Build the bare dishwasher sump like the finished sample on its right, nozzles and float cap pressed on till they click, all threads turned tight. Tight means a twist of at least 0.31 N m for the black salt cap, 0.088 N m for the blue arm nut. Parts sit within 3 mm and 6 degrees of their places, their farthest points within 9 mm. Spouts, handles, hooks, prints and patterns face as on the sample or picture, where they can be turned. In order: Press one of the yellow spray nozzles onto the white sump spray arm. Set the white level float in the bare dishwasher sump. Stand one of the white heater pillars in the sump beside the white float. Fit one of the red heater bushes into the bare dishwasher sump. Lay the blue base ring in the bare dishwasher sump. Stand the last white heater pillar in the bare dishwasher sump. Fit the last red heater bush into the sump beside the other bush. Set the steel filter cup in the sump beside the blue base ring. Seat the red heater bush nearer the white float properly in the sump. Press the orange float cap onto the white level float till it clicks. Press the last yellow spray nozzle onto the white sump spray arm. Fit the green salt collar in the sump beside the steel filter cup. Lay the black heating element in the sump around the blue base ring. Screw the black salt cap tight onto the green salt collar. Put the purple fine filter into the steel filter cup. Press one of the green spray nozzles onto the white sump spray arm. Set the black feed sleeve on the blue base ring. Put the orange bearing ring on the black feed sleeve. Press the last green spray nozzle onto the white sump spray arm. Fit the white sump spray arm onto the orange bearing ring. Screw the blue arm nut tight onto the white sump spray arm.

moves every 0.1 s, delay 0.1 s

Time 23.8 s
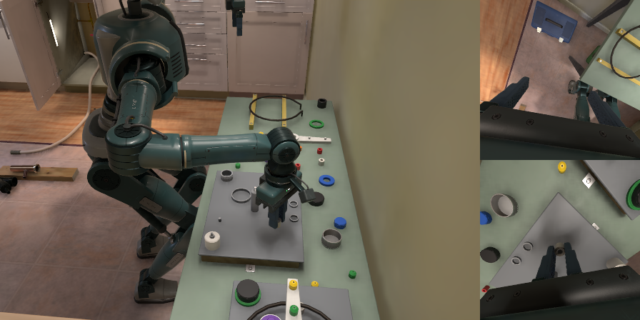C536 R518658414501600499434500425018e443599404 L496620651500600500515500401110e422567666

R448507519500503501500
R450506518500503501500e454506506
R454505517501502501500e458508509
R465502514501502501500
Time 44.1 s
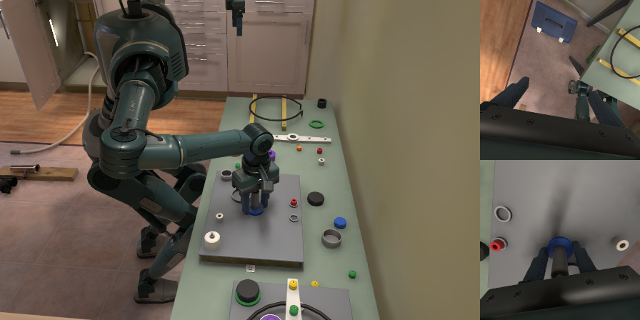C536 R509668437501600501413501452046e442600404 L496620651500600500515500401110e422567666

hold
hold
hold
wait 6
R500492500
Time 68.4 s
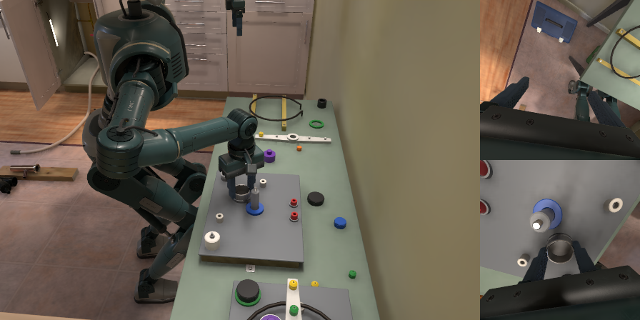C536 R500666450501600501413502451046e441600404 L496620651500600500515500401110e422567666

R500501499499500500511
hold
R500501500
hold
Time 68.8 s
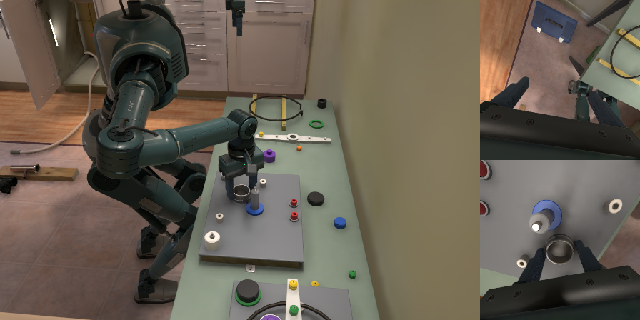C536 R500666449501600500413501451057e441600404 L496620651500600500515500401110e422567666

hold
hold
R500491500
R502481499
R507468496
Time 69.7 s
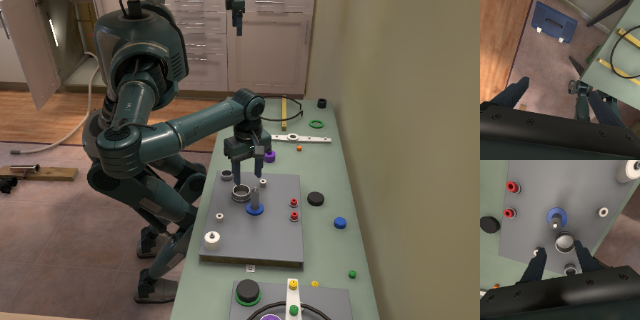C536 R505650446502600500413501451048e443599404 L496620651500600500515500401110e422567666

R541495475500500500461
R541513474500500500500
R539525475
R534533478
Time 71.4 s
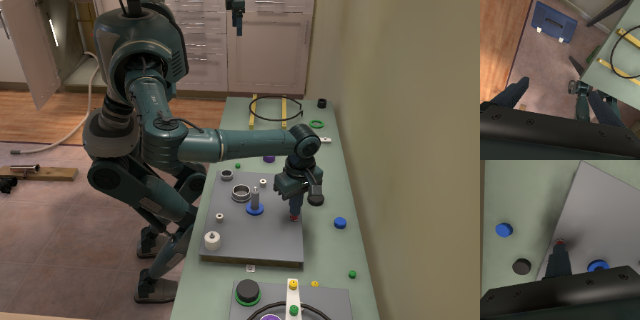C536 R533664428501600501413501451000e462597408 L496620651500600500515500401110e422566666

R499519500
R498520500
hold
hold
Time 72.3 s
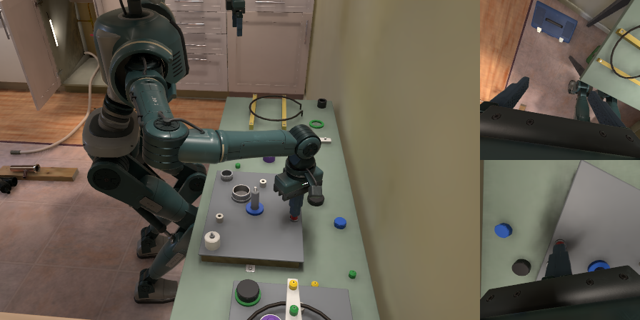C536 R534664428501600500413501451000e462597408 L496620651500600500515500401110e422567666

hold
hold
R500493501
R501487505
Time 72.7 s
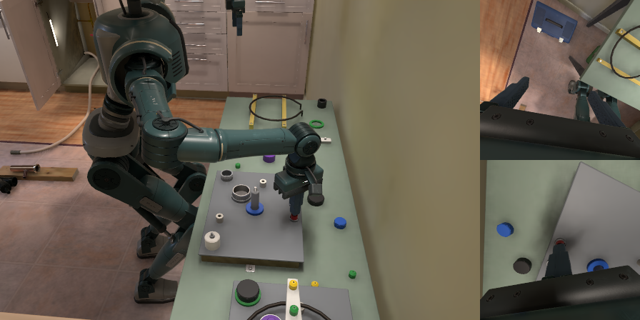C536 R533663428501600500413501451000e462597408 L496619651500600500515500401110e422566666

R504485518
R506487534500500500531
R508492546
R509497552
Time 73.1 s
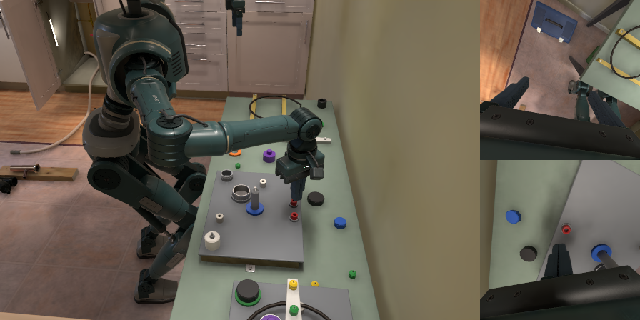C536 R535657438501600500413501451005e465596408 L496619651500600500515500401110e422566666

R509502555
R509505555e533497518 Le500500500
R509507555e534497521
R509508555e535499524
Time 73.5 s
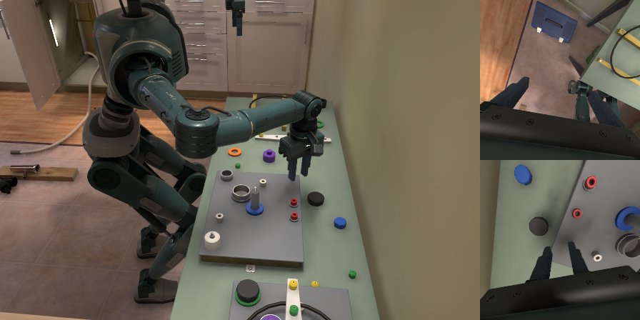C536 R539658460501600500413501451031e477596414 L496619651500600500515500401110e422566666

R509509555e534502526
R509510554e534503530
R509511553e532504533
R509512554e532505537
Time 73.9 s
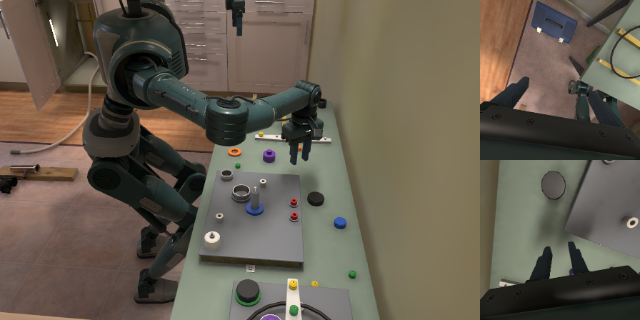C536 R543662483501600500413501451031e492596426 L496620651500600500515500401110e422566666

R509512554
R508513553
R508513552
R508514548
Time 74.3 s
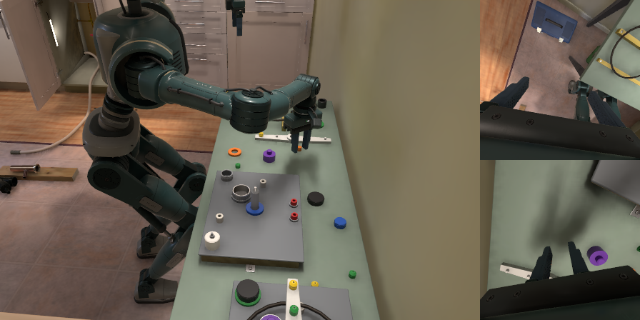C536 R547667505500600500413501451031e505599442 L496620651500600500515500401110e422566666

R507511537
R504508524
R502503511
hold
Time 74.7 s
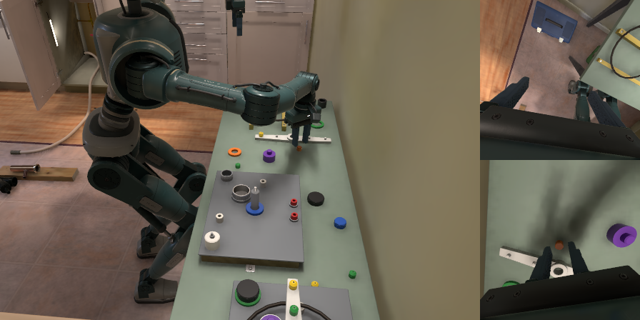C536 R549671519501600500413501451031e511602455 L496620651500600500515500401110e422566666

R500500500
hold
R500501500
R500506500
R500511500
R499513500
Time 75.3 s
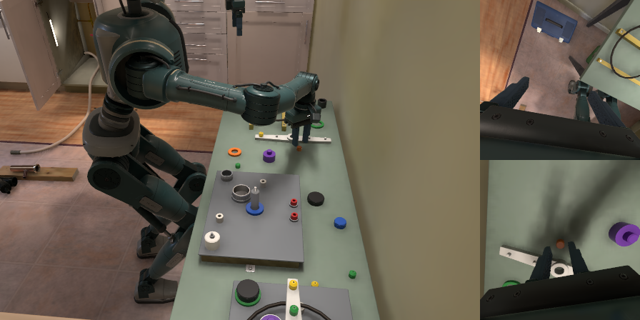C536 R549672519501600501413501451031e511603456 L496619651500600500515500401110e422566666

R500512500
R500509499
R500506499
hold
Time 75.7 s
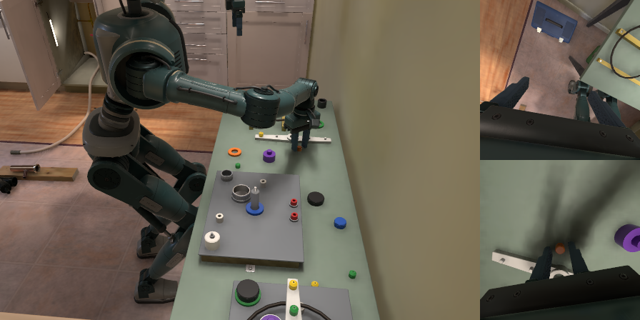C536 R549677519501600501413501451031e511605457 L496620651500600500515500401110e422566666

hold
R500500501500500500469
hold
R500500500
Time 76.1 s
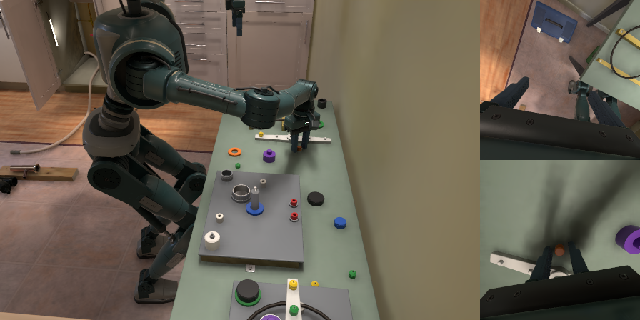C536 R549677519501600501413501451030e511605457 L496620651500600500515500401110e422566666

hold
hold
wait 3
R499492497500499500500
R496484492500498500500
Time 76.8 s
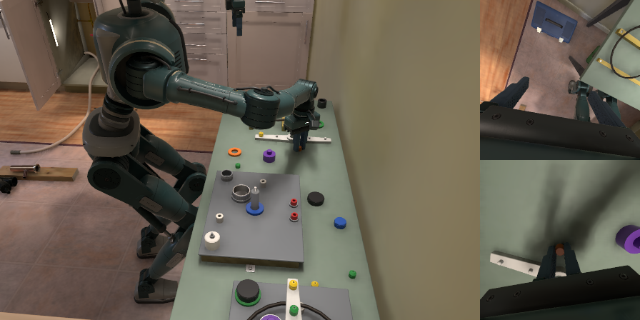C536 R549677519501600501413501451016e511605457 L496620651500600500515500401110e422566666

R489475480500498500500
R482470469500498500500
R477470460500498500500
R474473456500498500500e475483455
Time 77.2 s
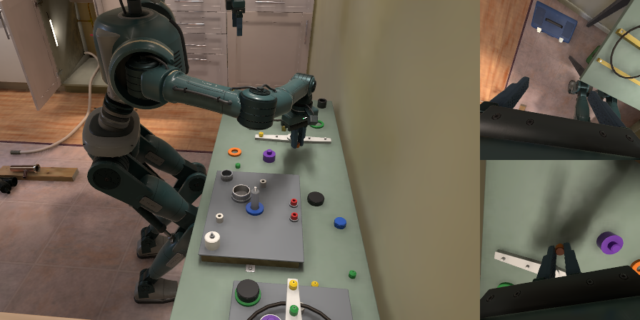C536 R545668511501600501414502449016e508601447 L496620651500600500515500401110e422566666

R473476454500498501500
R473478453499498501500
R473480452499497501500
R472482452
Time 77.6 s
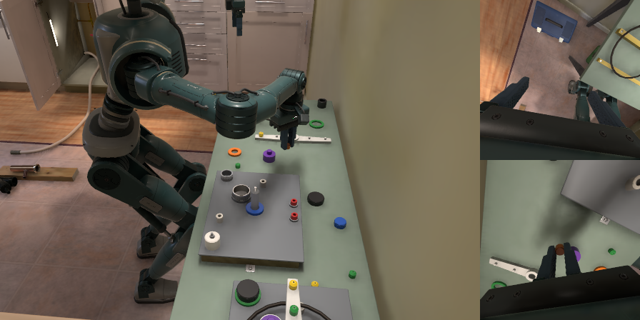C536 R534658493502600501415502447016e495595429 L496620651500600500515500401110e422566666

R472483451500498501500
R472485451500498501500
R472486450500497501500
R471488450
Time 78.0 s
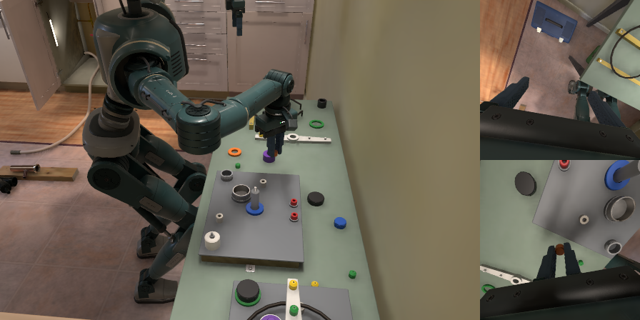C536 R522651473501600501417502444016e476594414 L496620651500600500515500401110e422566666

R471490450500498500500
R471491451500498500500
R471493450499498501500
R471495450499498501500e444512496
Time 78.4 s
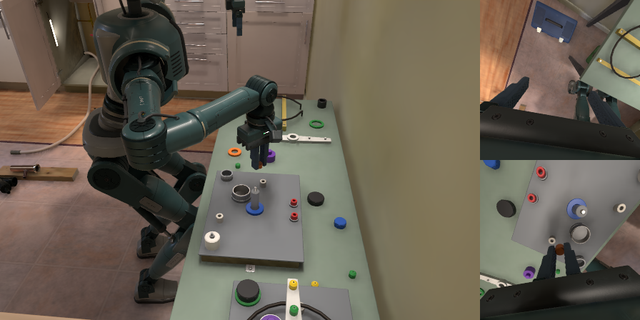C536 R510646452502600501419502441016e451596405 L496620651500600500515500401110e422566666

R471498449500498500500e445511500
R471501450500497500500e448511504
R470505450e451508507
R471508451499498500500e457507510
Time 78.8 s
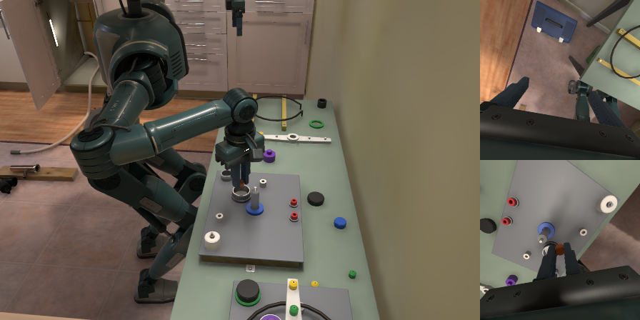C536 R497645432501600501421502438016e428601404 L495620651500600500515500401110e422566666

R473513452499498500500e461506511
R475516456500497500500
R480516467
R487512479499498500500
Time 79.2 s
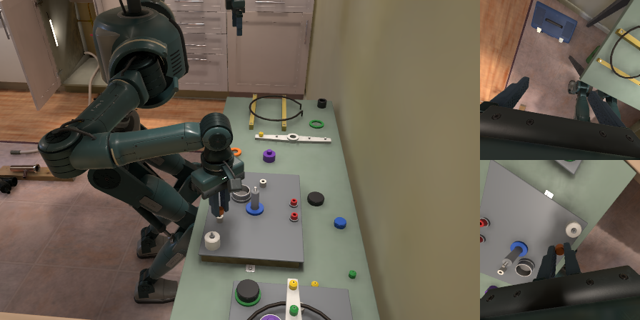C536 R486650412501600501423502436016e411603409 L496619651500600500515500401110e422566666

R495507491
R499502497
hold
R500500500
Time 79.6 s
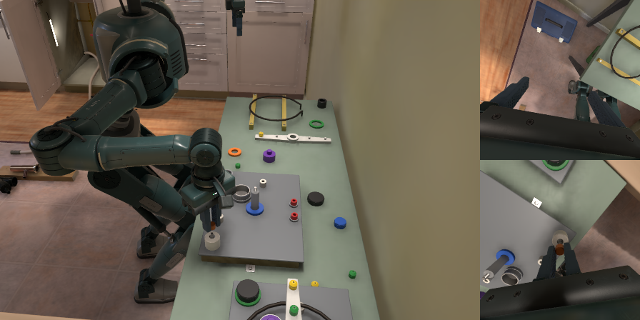C536 R483654407502600500424501434016e407603410 L496620651500600500515500401110e422566666

R500501500
R500506501
R499511501
R499512501
R500510500e500503500
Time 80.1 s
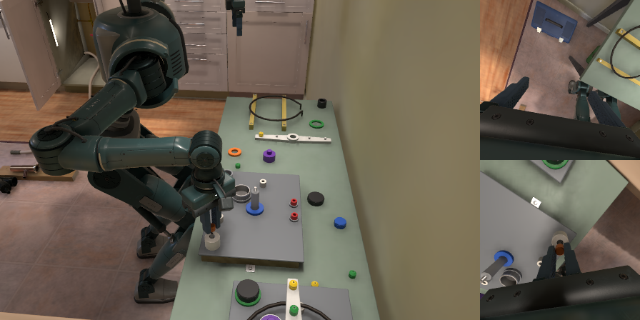C536 R482656407501600500424501435016e407603410 L496620651500600500515500401110e422566666

R500511500e501504500
R499512501
R499511501
R499513501
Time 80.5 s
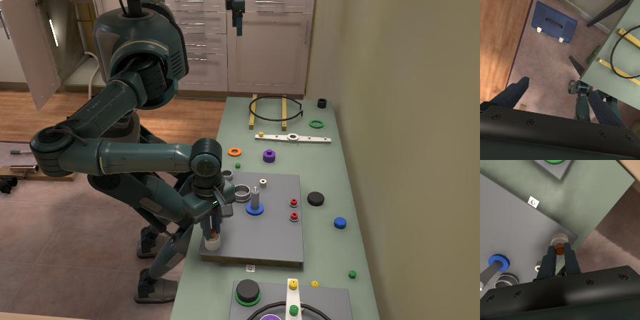C536 R482660407502600500424501435016e407604410 L496619651500600500515500401110e422566666

R499514501
hold
hold
hold
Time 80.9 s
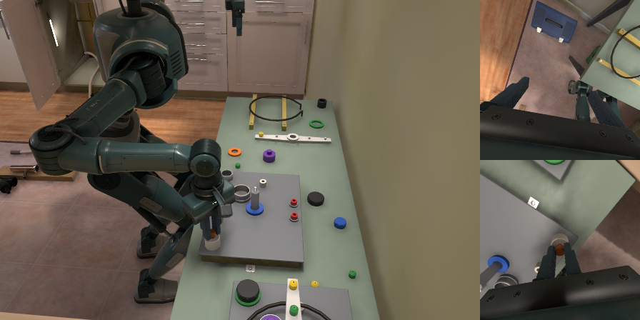C536 R482661407502600499424501435017e407604411 L495620651500600500515499401110e422566666

R499506501
R500501500501499501510
R500500500
hold
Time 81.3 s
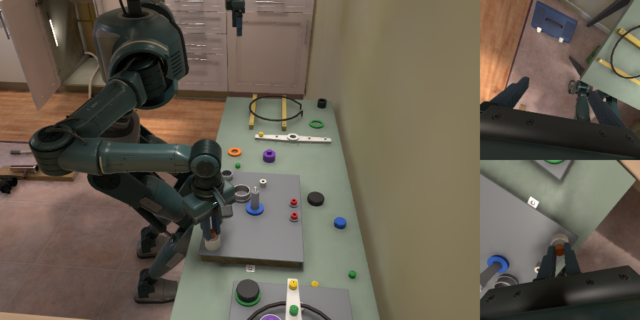C536 R482661407502600500425501434018e407604410 L496620651500600500515500401110e422566666

hold
hold
hold
R500492500
R502484500501501500500e503501499
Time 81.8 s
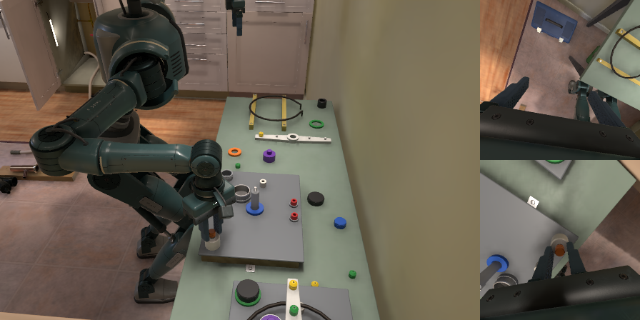C536 R482661407501600500425501434026e407603410 L496619651500600500515500401110e422566666

R511480496501506500500e513500495
R522482492500512500504e524498491
R535488487500515501500e535497488
R544494484500515500500e543496488
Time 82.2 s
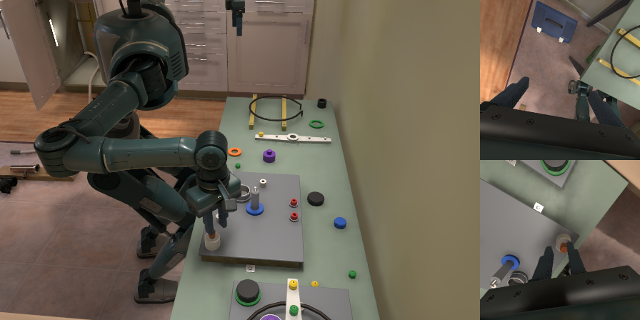C536 R487653405501600501420501441027e412603408 L495620651500600500515500401110e422567666

R548499481500515500500e547494490
R549503481499515500500
R549506481499515500500
R549509481499515500500
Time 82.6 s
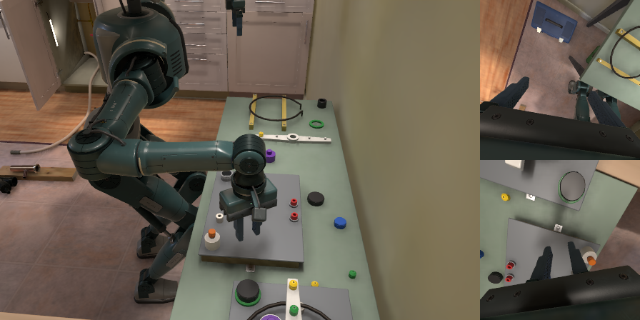C536 R506652398501600501409501460030e431601404 L496619651500600500515500401110e422566666

R548510481500515499500
R548511482500515499500
R547510482499515500500
R543510483499515500500
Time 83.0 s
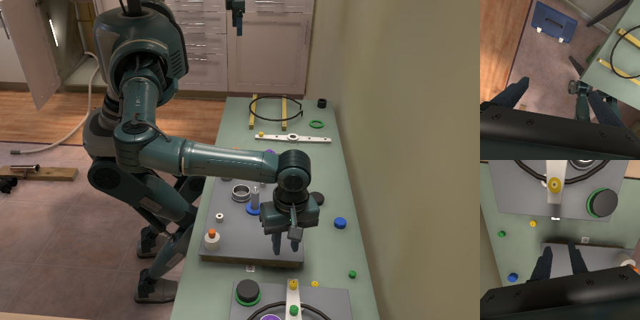C536 R526656390501600501402501480030e453596405 L496620651500600500515500401110e422566666

R533508487499516499500
R521505491499515499500
R510502495499509499500
hold
